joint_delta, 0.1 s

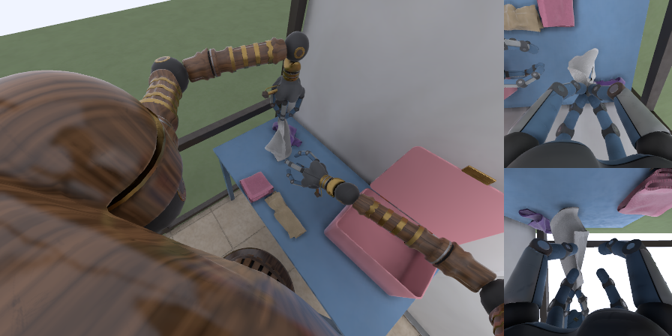R joints 43 59 -116 108 27 -14 -18, 597 152 956, 31 85 -42, -56 52 64, 60, tips 0 -40 179, 40 0 179, 0 39 179, -40 0 178. L joints 52 80 -85 99 80 -96 -24, 704 294 1110, 0 0 -100, -34 94 0, 7, tips 0 14 179, 17 -1 180, 0 -13 179, -14 -1 180. Torso joints 458. Base. Head 35 58. Camera 94 41 1684, 43 30 -85, 57 -82 0

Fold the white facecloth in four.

R455536493454529552505500t500500500i500500500m500500500r500500500 L500500500499500500499493t500491495i485501492m500512493r514500492 B500500500 E499500
